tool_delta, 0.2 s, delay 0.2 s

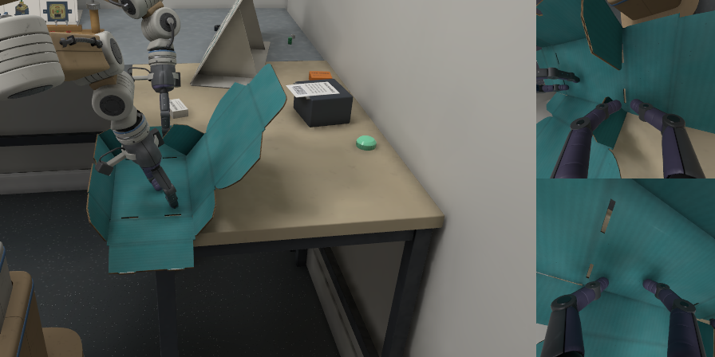R -169 617 949, 29 94 20, -56 0 83, 50, tips 0 -33 146, 0 33 146. L -194 590 1141, 9 87 -49, -13 50 86, 12, tips 0 15 146, 0 -14 146. Base. Camera 636, 2 52 85, 100 -5 0

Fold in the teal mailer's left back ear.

R506498514500501499511t500494502i500506502 L500501501500500500501t500500500i500499500 B500500500
